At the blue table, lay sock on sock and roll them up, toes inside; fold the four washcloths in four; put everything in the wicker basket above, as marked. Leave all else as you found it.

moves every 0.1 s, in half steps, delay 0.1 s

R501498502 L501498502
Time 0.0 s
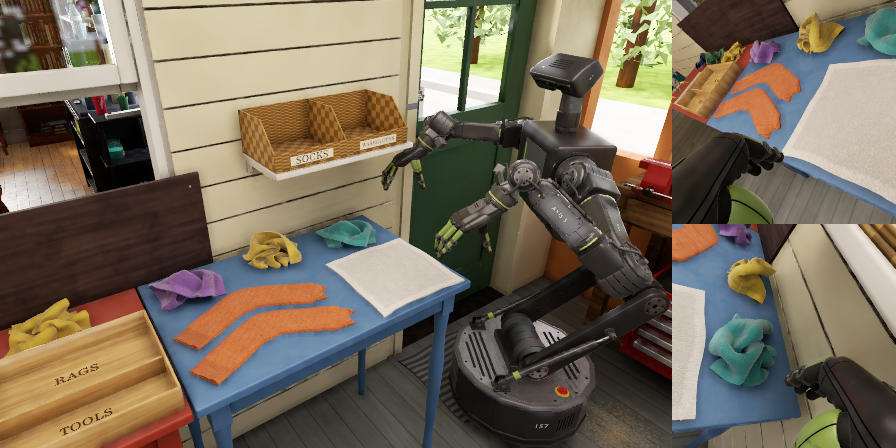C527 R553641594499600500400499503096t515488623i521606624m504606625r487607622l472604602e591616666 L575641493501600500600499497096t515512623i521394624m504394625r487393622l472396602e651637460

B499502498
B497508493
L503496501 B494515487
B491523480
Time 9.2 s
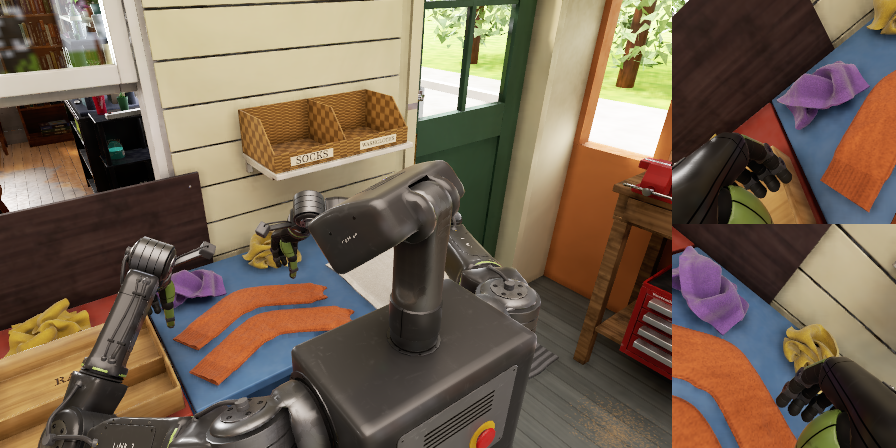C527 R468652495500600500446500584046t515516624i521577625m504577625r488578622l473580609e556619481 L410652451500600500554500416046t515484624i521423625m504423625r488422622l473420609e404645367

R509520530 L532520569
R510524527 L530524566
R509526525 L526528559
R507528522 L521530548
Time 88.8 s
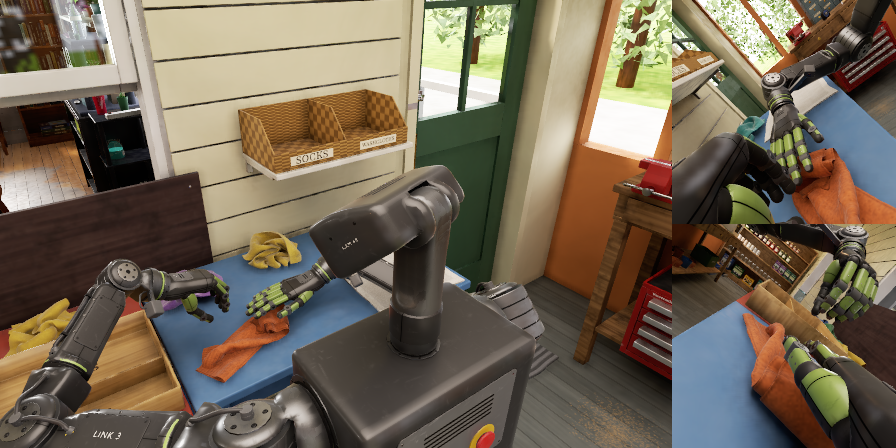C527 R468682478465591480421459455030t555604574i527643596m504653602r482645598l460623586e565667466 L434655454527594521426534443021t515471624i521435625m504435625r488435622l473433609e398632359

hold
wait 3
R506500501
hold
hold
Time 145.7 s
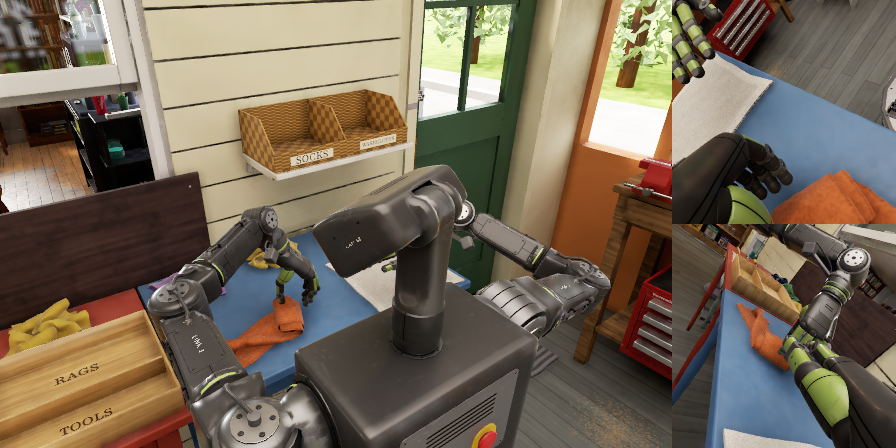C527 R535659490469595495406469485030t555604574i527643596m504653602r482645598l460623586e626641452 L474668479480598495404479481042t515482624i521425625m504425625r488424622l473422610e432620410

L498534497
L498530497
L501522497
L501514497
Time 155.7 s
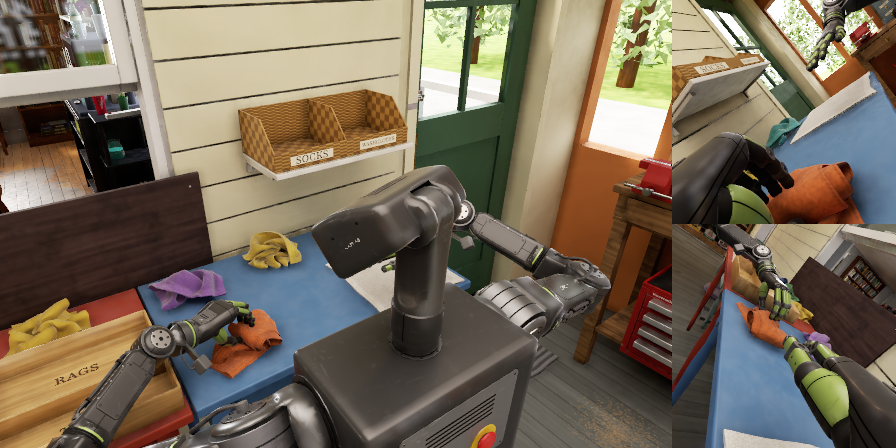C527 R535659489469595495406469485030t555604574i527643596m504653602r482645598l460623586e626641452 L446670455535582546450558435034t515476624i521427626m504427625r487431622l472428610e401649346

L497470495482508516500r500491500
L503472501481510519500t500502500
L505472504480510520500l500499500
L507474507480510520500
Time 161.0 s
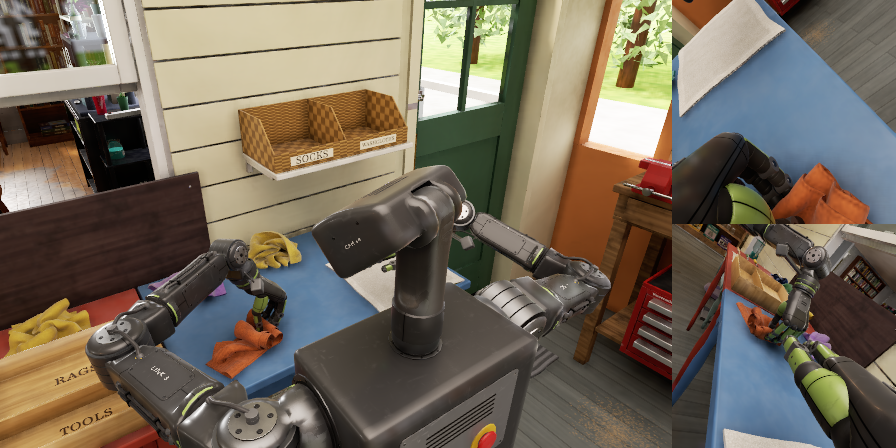C527 R535659490469595495406469485030t555604574i527643596m504653602r482645598l460623586e626641452 L458676467483598488420480444009t515471625i521445626m504449627r487452622l472451610e413626393

Li500508498
Lt501483496i499508497m501505497
Lt503471491i498513495m501508496
Lt505461484i498518492m501511494
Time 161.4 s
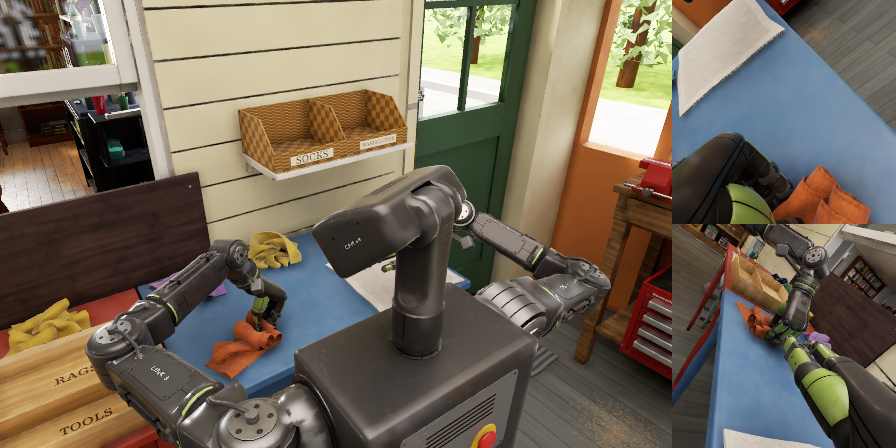C527 R535659490469595495406469485030t555604574i527643596m504653602r482645598l460623586e626641452 L458676467483598488420480444007t514471626i521448626m504450627r487453622l472451609e413626393

hold
L497498495t505463484i499520491m503512494
hold
L497500495m501513493
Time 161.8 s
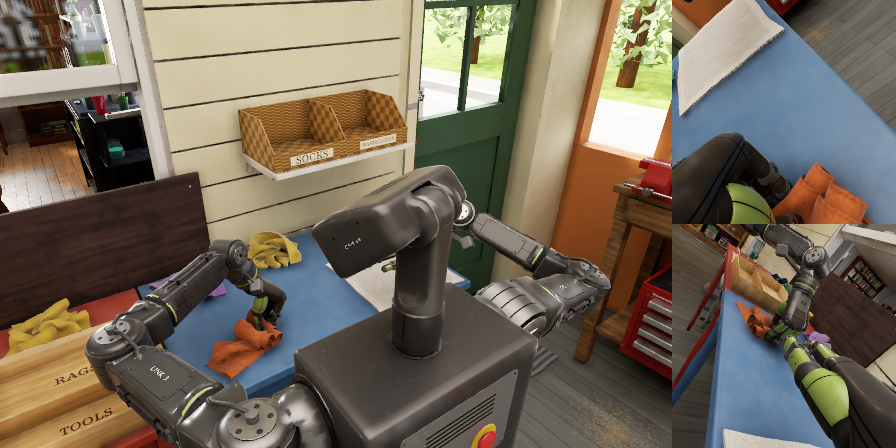C527 R535659490469595495406469485030t555604574i527643596m504653602r482645598l460623586e626641452 L457676466483598488420480444005t516468625i521448626m509449627r487452622l472451609e413626393

L496500493
L494500494
L494500494
L494500494
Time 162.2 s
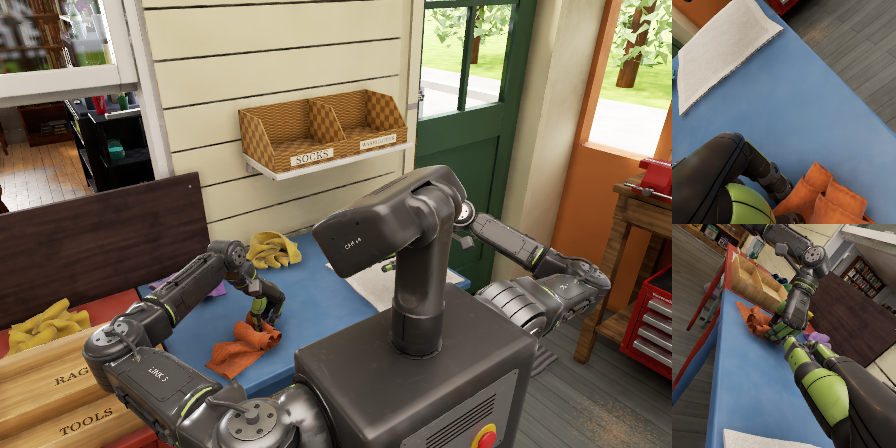C527 R535659490469595495406469485030t555604574i527643596m504653602r482645598l460623586e626641452 L457676466483598488420480444005t516468625i521448626m509449627r487452622l472451609e413627392

L494500494
L494500494
hold
L497500495
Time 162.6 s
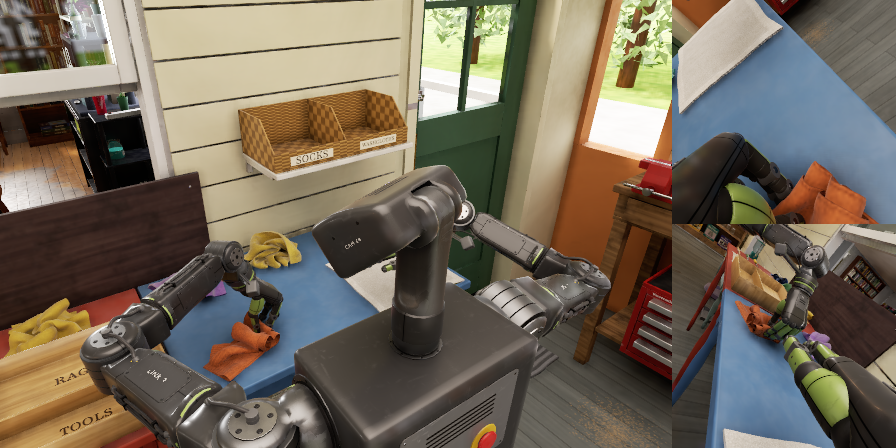C527 R535659490469595495406469485030t555604574i527643596m504653602r482645598l460623586e626641452 L456676465483598488420480444005t516468625i521448626m509449627r487452622l472451609e412627391

L496500493
L494500494
L495500496
L497500495
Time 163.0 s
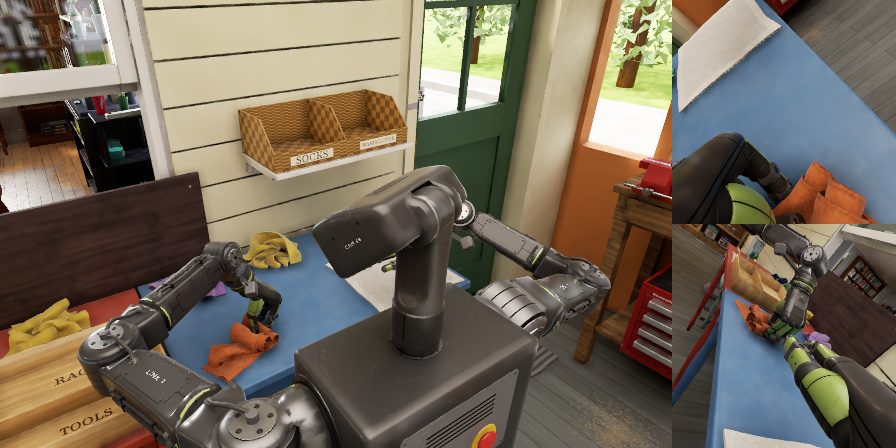C527 R535659490469595495406469485030t555604574i527643596m504653602r482645598l460623586e626641452 L455676464483598488420480444005t516468625i521448626m509449627r487452622l472451609e412627391

L497500495
hold
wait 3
L498498497
L498494497502498499500
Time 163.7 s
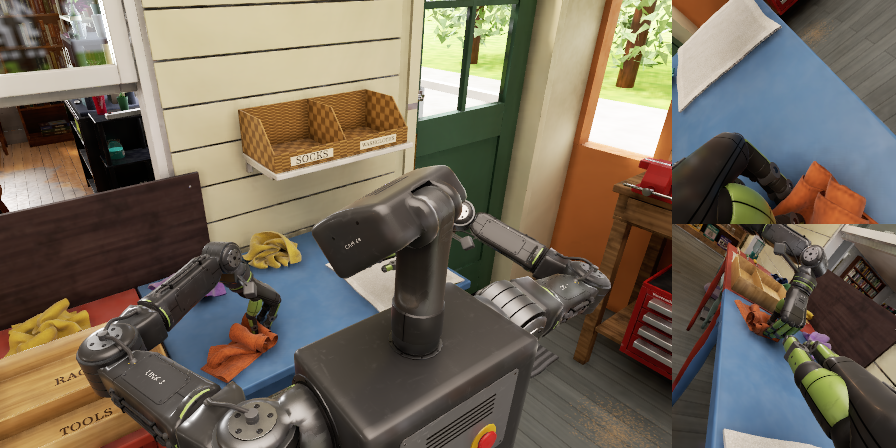C527 R535659490469595495406469485030t555604574i527643596m504653602r482645598l460623586e626641452 L455676464483598488420480444005t516468625i521448626m509449627r487452622l472451609e411627390

L495488496504496495500
L495484496505496492500
L496480493508496490500
L495476492510496489500
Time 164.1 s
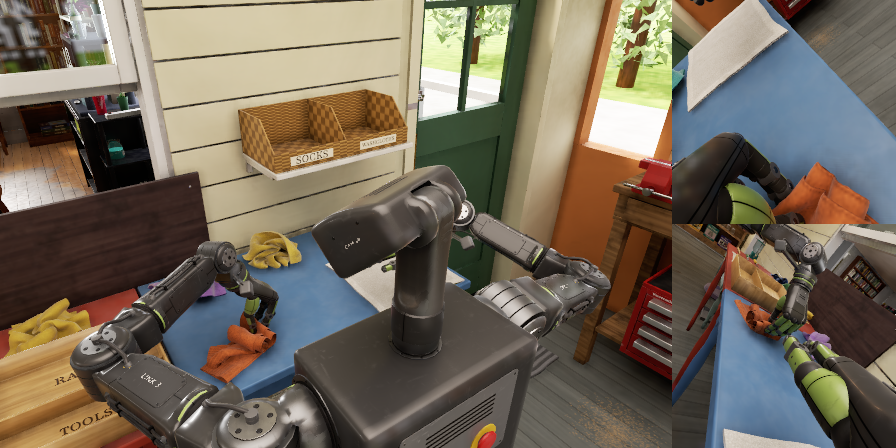C527 R535659490469595495406469485030t555604574i527643596m504653602r482645598l460623586e626641452 L454673464488599492420486441005t516468625i521448626m509449627r487452622l472451609e409627387

L491474489509496487500
L488472489510494486500
L487472487512492485500
L485474484512492485500
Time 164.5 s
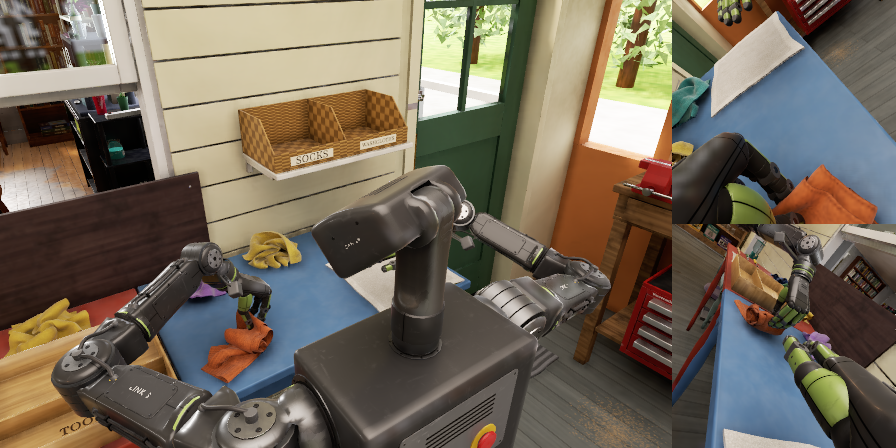C527 R535659490469595495406469485030t555604574i527643596m504653602r482645598l460623586e626641452 L452669462497600498422496438005t516468625i521448626m509449627r487452622l472451609e406628382

L483476480510492486500
L482476479510492489500
L480478477511490488500
L478484473511490488500
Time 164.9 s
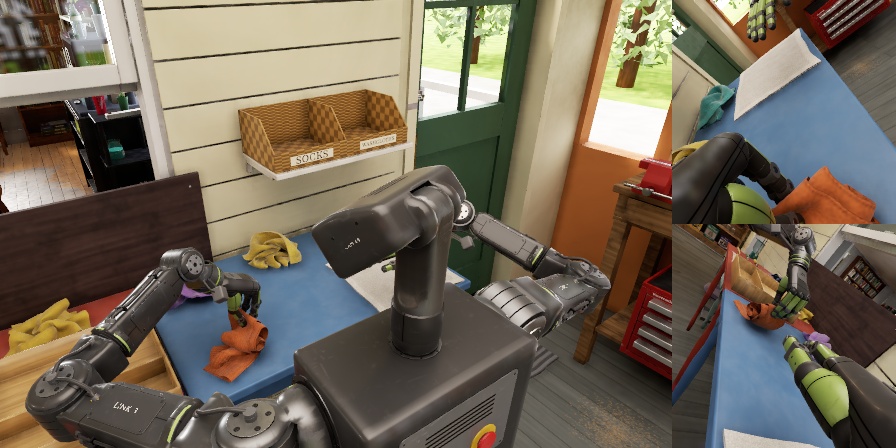C527 R535659490469595495406469485030t555604574i527643596m504653602r482645598l460623586e626641452 L449664459506600506426509433004t516468625i521448626m509449627r487452622l472451609e402629373

L476490473510492489500
L477496475510492489500e487506449
L478500473510490489500
L479502471509490492500
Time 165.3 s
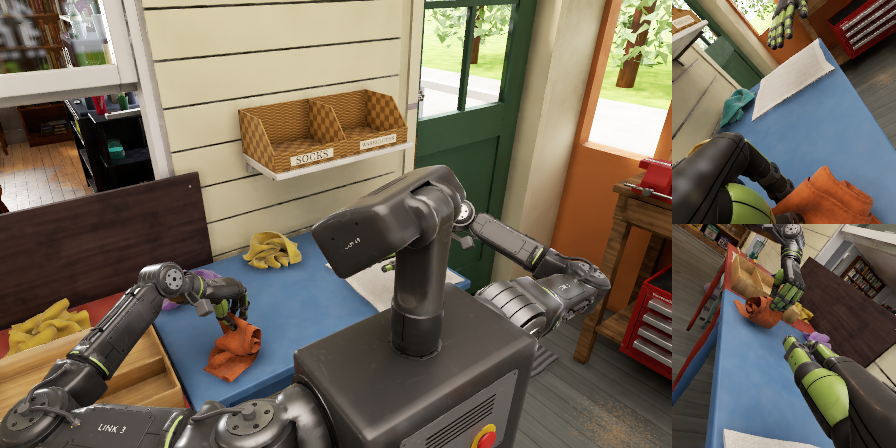C527 R535659490469595495406469485030t555604574i527643596m504653602r482645598l460623586e626641452 L445662454514598515433520429004t515468625i521448626m509449627r487452623l472451609e399631362

L479504471509492492500
L479504471509492492500
L481506474507492493500
L482510476507492496500
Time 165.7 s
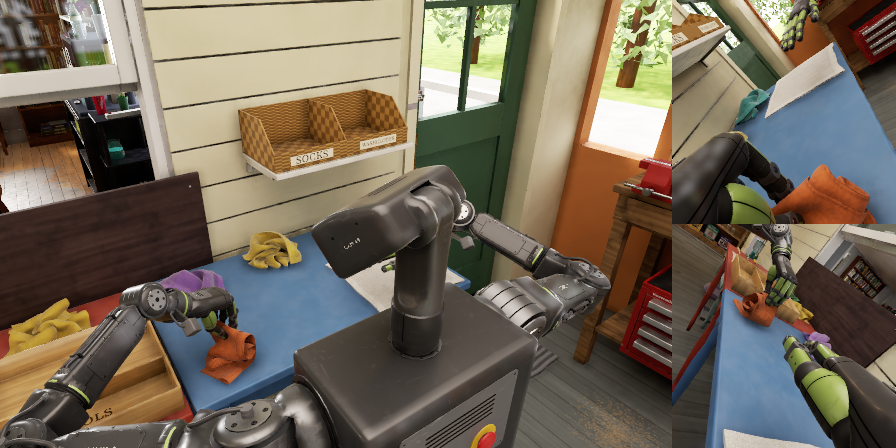C527 R535659489469595495406469485030t555604574i527643596m504653602r482645598l460623586e626641452 L440663447519595523440530426004t515467625i521448626m509449628r487451623l472451609e397634348

L483512477505492497500
L484514479505494497500
L488516481503496498500
L489516483503496498500
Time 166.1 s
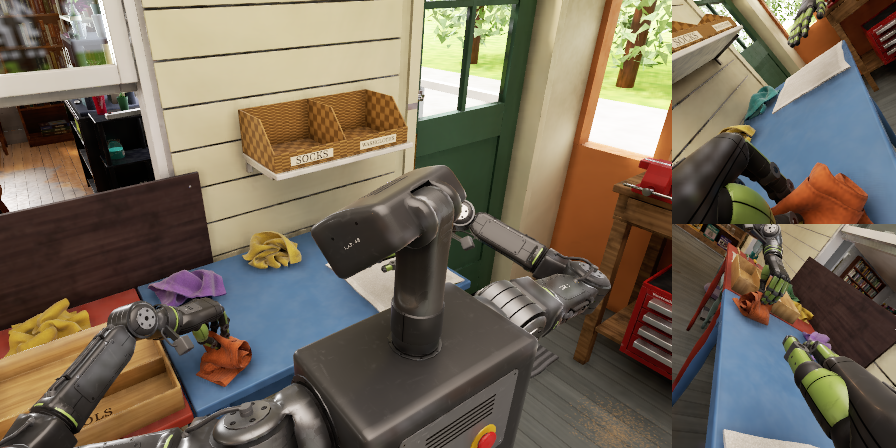C527 R535659489469595495406469485030t555604574i527643596m504653602r482645598l460623586e626641452 L437666444520594527444533425004t515467625i521448626m509448628r487451623l472451609e397635342

L491514487503496498500
L494514490502496499500
L496508493
L497506495
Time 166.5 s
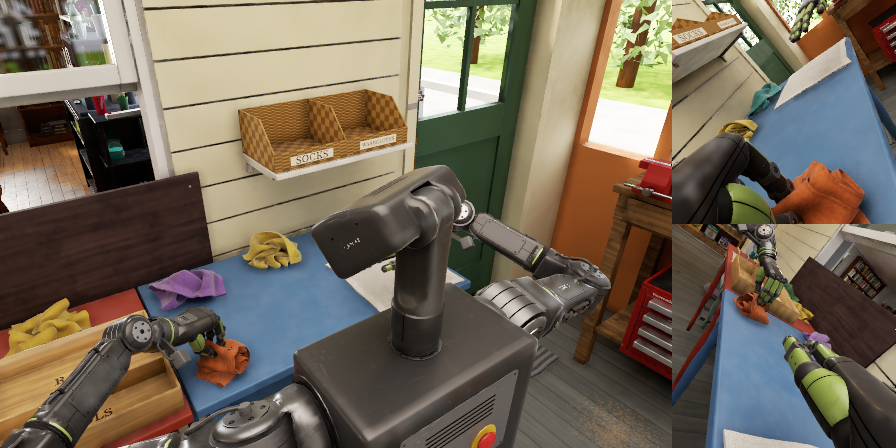C527 R535659489469595495406469485030t555604574i527643596m504653602r482645598l460623586e626641452 L435669441520594529446535423004t515467625i521448626m509448628r487451623l472451609e397636337

hold
hold
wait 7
L502500499
Lm496513493
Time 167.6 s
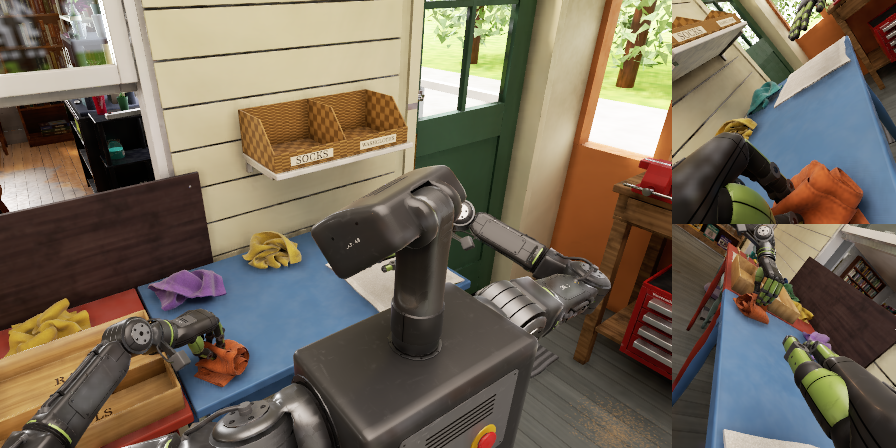C527 R535659489469595495406469485030t555604574i527643596m504653602r482645598l460623586e626641452 L435670441520594529446535423004t515467625i522448626m509448628r487451623l472451609e398636337

L499500498502500499500t503472489i498513494m496509494r500498499l500496500
L497500495502498496500t501489496i499499499m497498497r500491500l499490501
L495502492502498496500t501503499i500489500m499489499r501489500l499481501
L496502493503500498500t501506500i501490499m499491498r501487499l500486500
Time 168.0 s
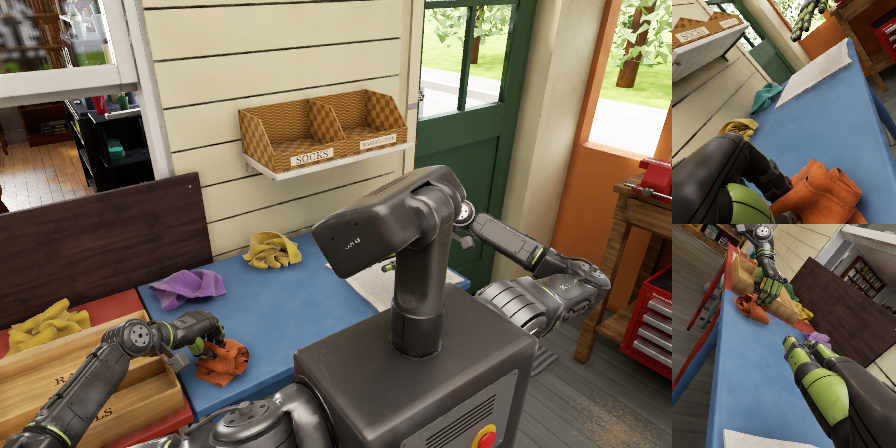C527 R535659489469595495406469485030t555604574i527643596m504653602r482645598l460623586e626641452 L435670441521593530447537423007t514466624i520443627m504444627r487445622l471444610e398636336

L497500495t501507500i501490498m500490498r501490499l501493499
Lm500494499r500495500l501497499
Lt500501500i500499500m500498500r500498500
hold
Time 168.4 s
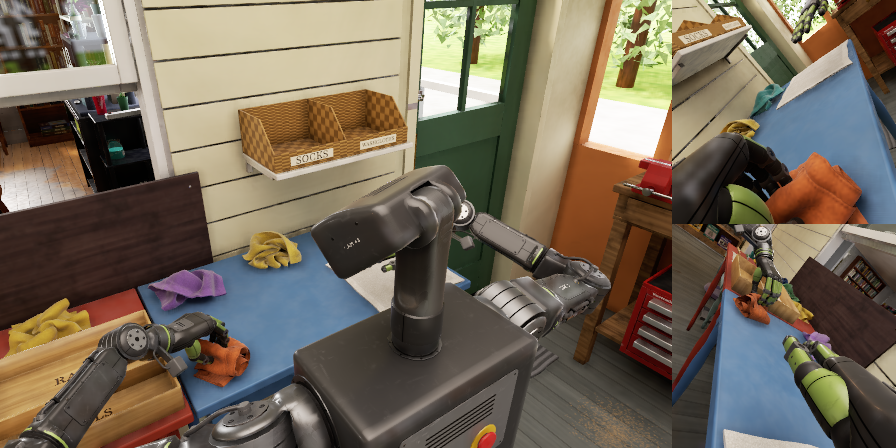C527 R535659489469595495406469485030t555604574i527643596m504653602r482645598l460623586e626641452 L434671440522592531447538424024t515472624i521433625m504434625r488434622l472432609e398636334

Lt500495500i499499500r500502500l500502500
Lt501489498i500502499m500502499r500503500l500503500
Lt501487497i500504499m500503499
Lt500492498i500503500r500502500l501502500
L499496498t500498499m500501500l501501500
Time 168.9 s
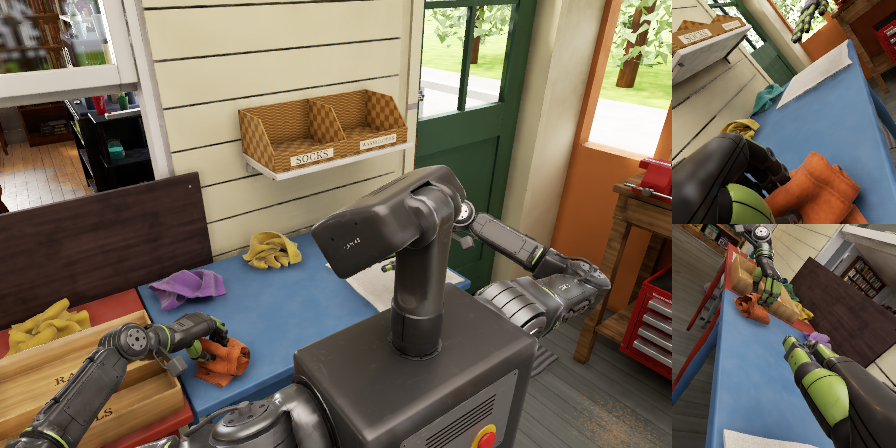C527 R535659489469595495406469485030t555604574i527643596m504653602r482645598l460623586e626641452 L434671440522593531447538424013t516463623i521434625m504435624r488437622l472435609e398636334

L498488497497500502500t500505501i500498500m500497500r500497500l500497500
L495478496492500505500t500513502i500495500m500494501r500492500l500492500
L497466495488502510500t500515502i500494501m500493501r500490500l500491500
L498460497486500511500l500493500
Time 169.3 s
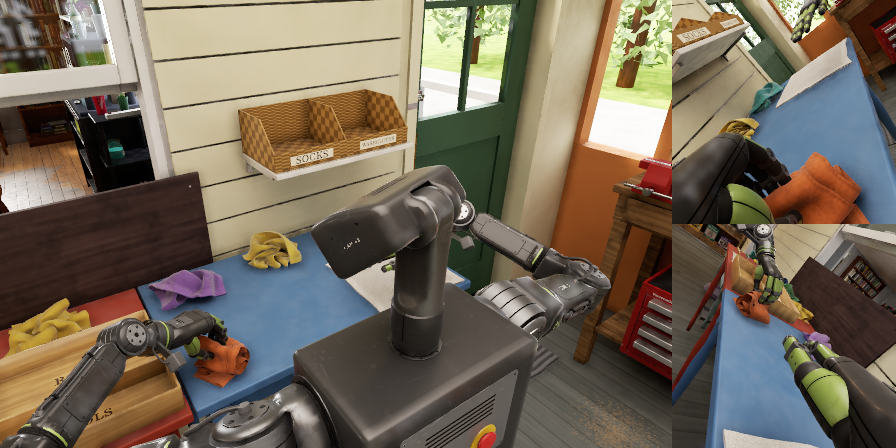C527 R535659489469595495406469485030t555604574i527643596m504653602r482645598l460623586e626641452 L434668440520594528447535423020t515468623i521432625m504433625r488434622l472432609e398635335

L501458502485494510500i500498500m500497500r500497500l500497500
L508460509487490509500e494468532
L515462516487490509500e495470541
L521466522488490508500
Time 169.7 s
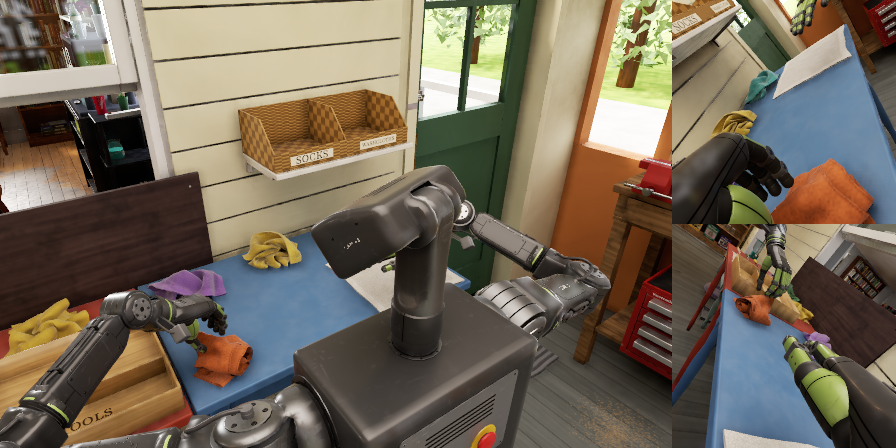C527 R535659489469595495406469485030t555604574i527643596m504653602r482645598l460623586e626641452 L434660440512598518447522418035t515478625i521428625m504428625r488427622l472425609e396629341

L528470529488488508500
L527474530490490506500
L522480524493492504500
L515488516497496502500
